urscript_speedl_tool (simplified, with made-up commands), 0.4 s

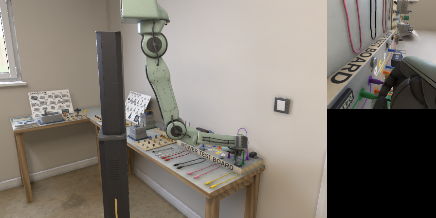R 438 596 1326, 60 59 54, -66 0 75, 0, tips 22 47 128, 25 65 131, 8 53 80, -13 49 72. Base. Camera 671, 0 23 97, 100 0 0

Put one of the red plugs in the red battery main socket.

speedl(in_tool([0.003, 0.001, -0.050, 0.00, 0.06, 0.00]), a=5)
rq_move(244)
set_thumb([-0.003, -0.015, 0.006])
set_index([-0.002, 0.019, 0.004])
set_middle([0.001, -0.002, 0.012])
set_ring([0.000, -0.001, 0.010])
set_base([0.000, 0.000, 0.000])
